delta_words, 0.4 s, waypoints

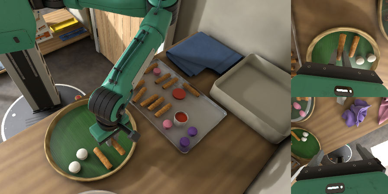R -444 423 163, 0 100 0, -92 0 -38, 110. L -70 638 302, 0 100 1, -73 0 -68, 17. Base. Camera 1475, 5 79 61, 100 -6 0

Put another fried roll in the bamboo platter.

R right 0 tipaway 0 L left 6 down 5 near 3 tipaway 0 close 1 B500500500
